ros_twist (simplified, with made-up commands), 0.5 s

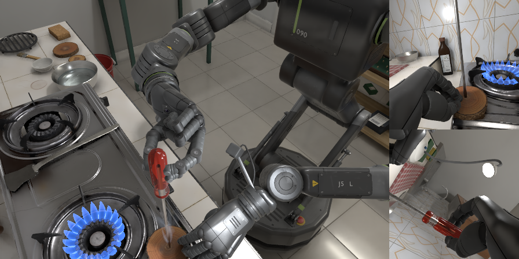R 712 146 345, 88 48 -3, -48 88 0, 17, tips 14 31 124, 23 63 125, 6 63 125, -10 43 56, -22 41 51. L 689 167 100, 49 -42 -76, -87 -32 -38, 0, tips 14 -42 123, 22 -51 126, 4 -50 125, -13 -51 122, -28 -53 109. Base. Camera 837 375 683, -45 -54 -72, -77 64 -1

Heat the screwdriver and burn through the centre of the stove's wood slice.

right_twist: {linear: {x: 0.000, y: 0.000, z: 0.000}, angular: {x: 0.00, y: 0.00, z: 0.00}}
right_gripper: {position: 0.003}
right_thumb: {thumb_x: 0.000, thumb_y: 0.000, thumb_z: 0.000}
right_index: {index_x: 0.000, index_y: 0.000, index_z: 0.000}
right_middle: {middle_x: 0.000, middle_y: 0.000, middle_z: 0.000}
right_ring: {ring_x: 0.000, ring_y: 0.000, ring_z: 0.000}
right_little: {little_x: 0.000, little_y: 0.000, little_z: 0.000}
left_twist: {linear: {x: 0.000, y: 0.000, z: 0.000}, angular: {x: 0.00, y: 0.00, z: 0.00}}
left_gripper: {position: 0.000}
left_thumb: {thumb_x: 0.000, thumb_y: 0.000, thumb_z: 0.000}
left_index: {index_x: 0.000, index_y: 0.000, index_z: 0.000}
left_middle: {middle_x: 0.000, middle_y: 0.000, middle_z: 0.000}
left_ring: {ring_x: 0.000, ring_y: 0.000, ring_z: 0.000}
left_little: {little_x: 0.000, little_y: 0.000, little_z: 0.000}
cmd_vel: {linear: {x: 0.000, y: 0.000}, angular: {z: 0.000}}
